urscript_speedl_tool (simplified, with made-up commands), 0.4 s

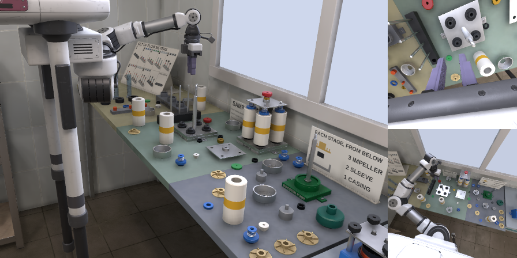R 2 316 1493, 1 100 0, 37 0 -93, 24. Base. Camera 588, 1 36 93, 100 -4 0

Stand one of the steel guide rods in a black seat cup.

speedl(in_tool([-0.006, -0.175, 0.066, -0.01, 0.00, -0.69]), a=5)
rq_move(199)
set_base([0.000, 0.000, 0.000])
